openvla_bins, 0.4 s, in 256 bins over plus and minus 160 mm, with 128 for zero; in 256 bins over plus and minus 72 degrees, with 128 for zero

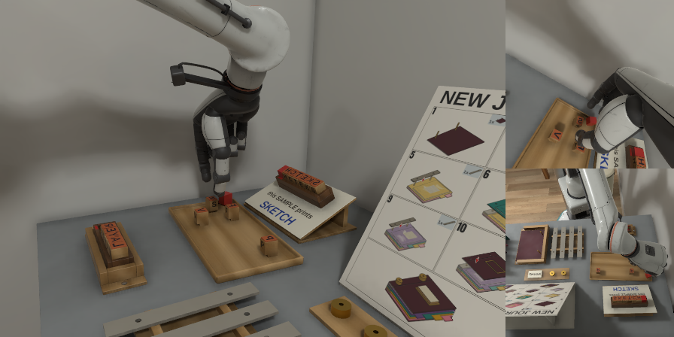R -77 20 749, -4 95 30, -39 -29 87, 34, tips 21 28 177, 22 105 178, 9 62 105, -14 57 94, -30 56 84. Base. Camera 295, 2 -96 -27

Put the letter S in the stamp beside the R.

125 138 133 128 122 126 50 128 133 128 127 124 128 128 128 128 128 128 128 128 128 128 128 128 128
